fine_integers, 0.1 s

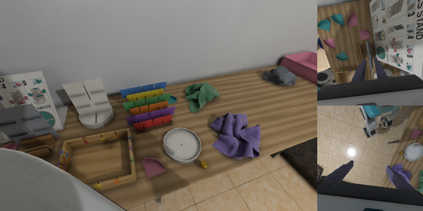R 310 -290 345, 0 0 -100, 58 81 0, 128. L 194 721 267, 0 -1 -100, 71 71 -1, 30. Base. Camera 143 38 587, 64 33 -69, 46 -89 0
31022,-29021,34498,9616,29885,8,12800,19430,72116,26712,11993,28925,-187,2980,0,0,0

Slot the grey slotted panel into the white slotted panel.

31019,-29015,34419,9614,29891,-2,12800,18739,72849,26577,11858,29055,-91,2980,2,6,-3
